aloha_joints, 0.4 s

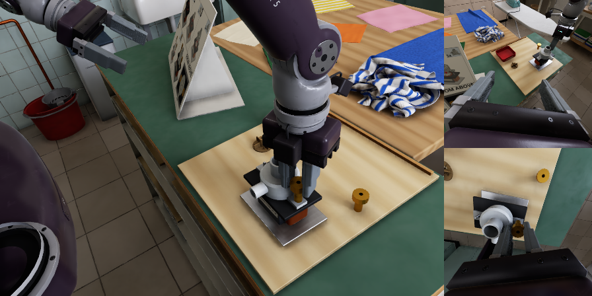R joints 12 27 21 98 0 34 156, 444 -272 1004, 0 0 -100, 21 -98 0, 26. L joints 15 -9 32 132 96 49 25, 389 102 1147, 54 -63 -56, -80 -60 -8, 94. Torso joints 789. Base. Camera 166 -499 1393, 42 64 -65, 76 -63 -14
[0.261, -0.160, 0.553, 2.305, 1.681, 0.857, 0.435, 1.00, 0.214, 0.470, 0.371, 1.711, 0.004, 0.595, 2.717, 0.27, 0.789, 0.000, 0.000, 0.000]

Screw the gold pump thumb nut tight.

[0.261, -0.159, 0.553, 2.305, 1.681, 0.857, 0.435, 1.00, 0.215, 0.469, 0.371, 1.712, 0.005, 0.595, 2.725, 0.43, 0.789, 0.000, 0.000, 0.000]
